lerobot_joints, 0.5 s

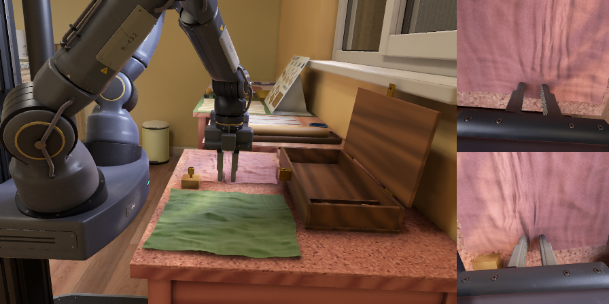R joints -24 45 17 105 -37 50 -23, 378 30 13, 0 0 -100, 100 -1 0, 20. L joints 7 22 4 120 -33 42 -68, 379 244 13, 0 0 -100, -100 0 0, 27. Torso joints 390. Base. Camera 374 -779 314, 1 96 -28, 100 1 4
{"right_j1.pos": -23.9, "right_j2.pos": 45.5, "right_j3.pos": 16.8, "right_j4.pos": 105.2, "right_j5.pos": -37.1, "right_j6.pos": 50.2, "right_j7.pos": -23.3, "right_grip.pos": 19, "left_j1.pos": 6.8, "left_j2.pos": 21.9, "left_j3.pos": 3.7, "left_j4.pos": 120.1, "left_j5.pos": -33.4, "left_j6.pos": 41.7, "left_j7.pos": -67.7, "left_grip.pos": 25, "t1.pos": 389.8, "forward.pos": 0.0, "left.pos": 0.0, "turn_left.pos": 0.0}

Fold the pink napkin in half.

{"right_j1.pos": -23.8, "right_j2.pos": 45.9, "right_j3.pos": 16.7, "right_j4.pos": 104.6, "right_j5.pos": -37.1, "right_j6.pos": 50.4, "right_j7.pos": -23.7, "right_grip.pos": 8, "left_j1.pos": 6.9, "left_j2.pos": 22.3, "left_j3.pos": 3.8, "left_j4.pos": 119.6, "left_j5.pos": -33.2, "left_j6.pos": 41.9, "left_j7.pos": -67.8, "left_grip.pos": 6, "t1.pos": 389.8, "forward.pos": 0.1, "left.pos": -0.1, "turn_left.pos": 0.0}
